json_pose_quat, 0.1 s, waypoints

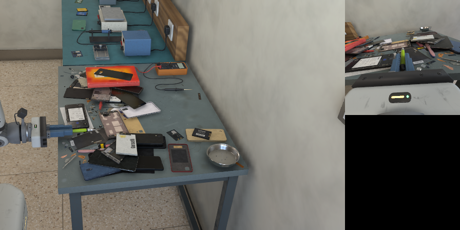R 280 545 26, 100 5 -5, 5 -100 -5, 13. Camera 306 -590 837, 24 80 -55, 97 -23 8
{"arm": {"position": [0.280, 0.545, 0.026], "rotation": [0.034, -0.724, 0.001, -0.689], "gripper": 0.013}}

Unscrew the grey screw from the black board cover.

{"arm": {"position": [0.273, 0.555, 0.052], "rotation": [0.087, -0.743, 0.151, -0.646], "gripper": 0.000}}
